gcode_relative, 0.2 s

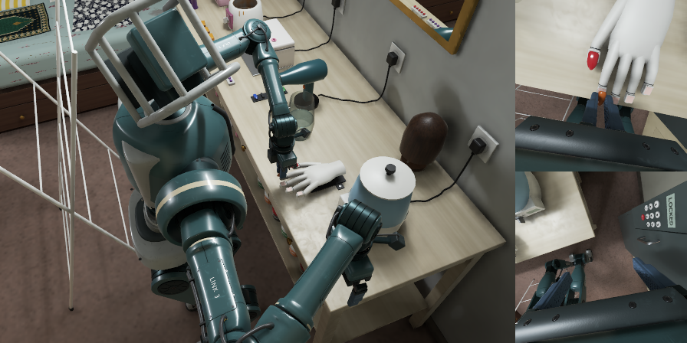R 303 -373 301, 0 0 -100, 0 -100 0, 110. L 332 97 73, 0 0 -100, 9 -100 0, 13. Base. Camera 38 -692 1117, 16 61 -78, 96 -27 -1

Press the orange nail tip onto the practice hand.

T2 G91 G1 X-0.1 Y-0.3 Z-8.5 A0.0 B0.0 C0.0 S0.0
